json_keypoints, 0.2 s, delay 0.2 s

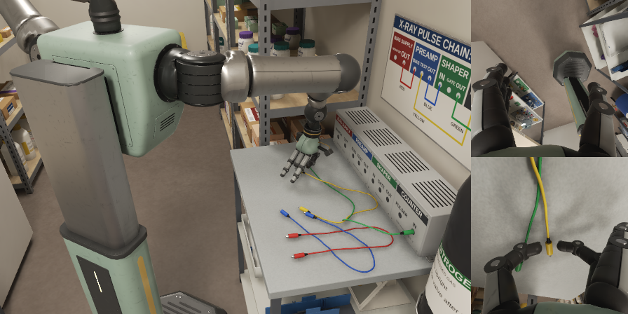R 525 -338 22, -5 9 -99, -95 31 8, 22, tips 0 -21 129, 23 100 131, 0 19 131, -23 100 131. L 373 357 327, 0 0 -100, 0 -100 0, 126, tips 0 76 145, 23 -74 147, 0 -74 147, -23 -74 147. Camera -593 -688 819, 73 42 -54, 47 -88 -4
{"right": {"points": [531.9, -349.1, 141.3, 545.1, -344.7, 20.3, 505.5, -332.0, 23.6], "thumb": [0.0, -20.6, 128.9], "index": [23.0, 100.4, 131.2], "middle": [0.0, 18.8, 130.7], "ring": [-23.0, 100.4, 131.1]}, "left": {"points": [372.9, 357.4, 446.9, 372.7, 284.2, 327.0, 372.7, 430.3, 326.8], "thumb": [0.0, 75.8, 144.9], "index": [23.0, -74.1, 146.5], "middle": [0.0, -74.1, 146.5], "ring": [-23.0, -74.1, 146.5]}}

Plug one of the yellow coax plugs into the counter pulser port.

{"right": {"points": [531.6, -349.0, 119.3, 545.3, -344.7, -1.7, 505.4, -331.9, 1.6], "thumb": [0.0, -20.5, 129.0], "index": [23.0, 102.6, 129.1], "middle": [0.0, 19.3, 130.2], "ring": [-23.0, 102.6, 129.1]}, "left": {"points": [373.1, 357.7, 446.8, 372.9, 284.4, 326.9, 372.9, 430.5, 326.6]}}
